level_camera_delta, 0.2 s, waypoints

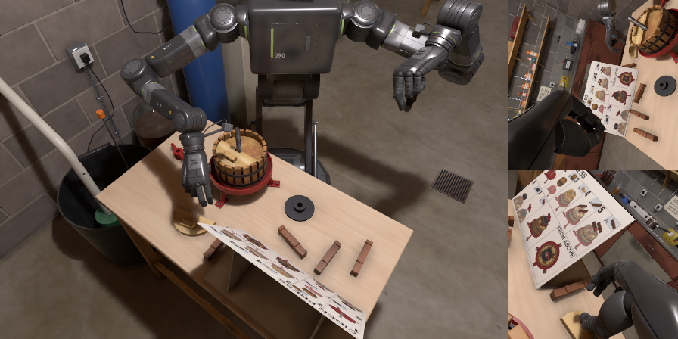R -161 799 554, 8 99 -15, 6 -15 -99, 34, tips 15 22 124, 24 71 125, 7 71 126, -10 41 66, -21 39 60. L 355 545 633, 3 87 -50, 95 13 28, 0, tips 15 -43 123, 24 -50 125, 6 -51 125, -10 -41 60, -21 -40 54. Base. Camera 949, -2 78 63, 100 3 0

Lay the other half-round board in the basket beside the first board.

R454539487510526492501t500500500i500500500m500500500r500500500l500500500 L500500500t501499500i499503500m501502500r500500499l501501499 B500500500
